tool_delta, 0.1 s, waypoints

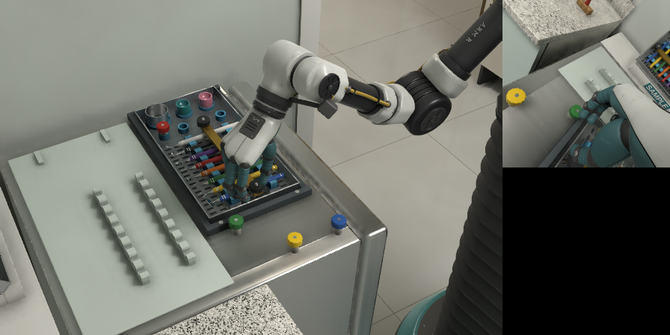R -9 824 874, -1 100 0, -69 -1 -72, 37, tips 15 21 125, 23 73 125, 6 73 126, -10 40 66, -21 39 59. Base. Camera 901, -1 67 75, 100 1 0

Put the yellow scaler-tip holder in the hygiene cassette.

R563509500500501486500t500500500i500500500m500500500r500500499l500500500 B500499500
